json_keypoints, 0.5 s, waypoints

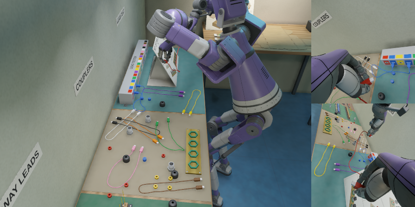R 372 -149 273, 1 0 -100, 17 99 0, 8, tips 15 34 124, 23 57 126, 6 58 126, -10 43 55. L 371 150 272, 0 0 -100, -42 -91 0, 8, tips 15 -35 124, 24 -58 125, 7 -58 125, -11 -43 56. Base. Camera -275 1288 966, 42 -68 -60, -85 -53 -1
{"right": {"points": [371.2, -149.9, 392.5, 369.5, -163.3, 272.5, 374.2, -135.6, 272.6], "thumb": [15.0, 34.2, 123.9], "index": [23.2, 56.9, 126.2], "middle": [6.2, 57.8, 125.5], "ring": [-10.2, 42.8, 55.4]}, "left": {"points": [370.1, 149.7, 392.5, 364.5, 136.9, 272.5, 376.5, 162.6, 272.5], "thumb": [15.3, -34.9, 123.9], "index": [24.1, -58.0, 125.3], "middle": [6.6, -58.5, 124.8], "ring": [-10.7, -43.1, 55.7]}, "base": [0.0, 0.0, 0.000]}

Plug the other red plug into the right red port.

{"right": {"points": [371.0, -151.2, 392.5, 370.0, -160.4, 272.4, 373.3, -140.7, 272.5], "thumb": [16.5, 48.1, 119.1], "index": [21.7, 48.2, 123.3], "middle": [5.9, 51.7, 122.9], "ring": [-10.2, 42.0, 55.9]}, "left": {"points": [369.9, 148.3, 392.7, 366.1, 139.6, 272.7, 374.6, 157.7, 272.7], "thumb": [18.3, -47.9, 119.9], "index": [22.7, -51.3, 123.0], "middle": [6.1, -52.9, 122.1], "ring": [-10.7, -43.2, 55.8]}, "base": [-35.9, 63.8, 0.066]}
